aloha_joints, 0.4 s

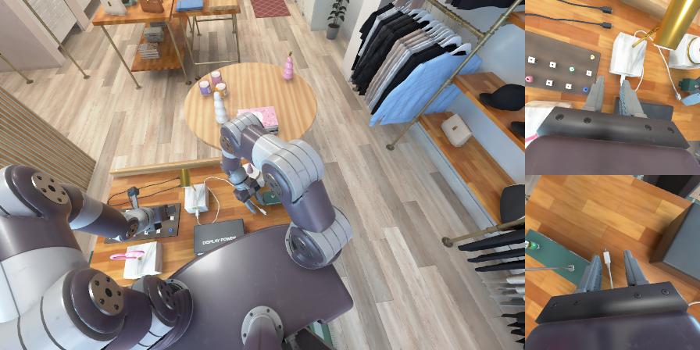R joints -16 43 48 72 -5 51 -3, 305 -134 874, -53 -22 -82, -39 92 0, 40. L joints 14 2 63 108 -56 -26 -149, 384 188 970, 44 -27 -86, -24 -95 17, 30. Torso joints 802. Base. Camera 4 -26 1668, 47 -20 -86, -40 -92 0
[0.252, 0.031, 1.101, 1.884, -0.973, -0.459, -2.599, 0.32, -0.281, 0.756, 0.840, 1.264, -0.087, 0.886, -0.047, 0.43, 0.802, 0.000, 0.000, 0.000]

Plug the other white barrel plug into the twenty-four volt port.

[0.252, 0.032, 1.101, 1.884, -0.973, -0.459, -2.599, 0.32, -0.305, 0.745, 0.858, 1.285, -0.192, 0.861, -0.082, 0.43, 0.802, 0.000, 0.000, 0.000]
